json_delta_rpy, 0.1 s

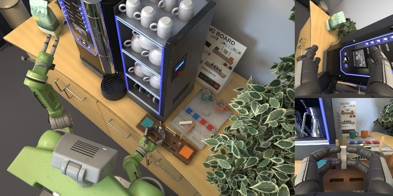R 469 -67 67, 98 -18 -4, -18 -98 -2, 10, tips 18 -13 131, 18 13 131, -18 13 131, -18 -14 131. L 443 524 440, 74 50 -44, 60 -20 78, 126, tips 18 74 147, 18 -74 147, -18 -74 147, -18 74 147. Base. Camera -19 -275 1493, 39 23 -89, 47 -88 -2

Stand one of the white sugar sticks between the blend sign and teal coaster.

{"right": {"position": {"x": -1.0, "y": 1.8, "z": -2.1}, "rotation": {"roll": -0.7, "pitch": -0.5, "yaw": 0.1}, "grip": 0.00}}
